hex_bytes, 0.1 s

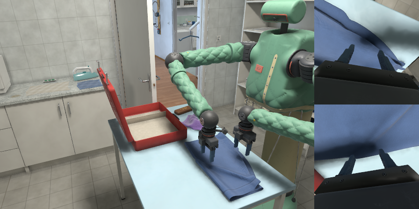R 227 728 962, 0 100 0, 36 0 -93, 70. L 417 728 1002, -3 100 2, 44 3 -90, 70. Base. Camera 808, -2 41 91, 100 4 0

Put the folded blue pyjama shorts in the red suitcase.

7F87FB85B8008008005C480279E8597F98038435D57FF801803
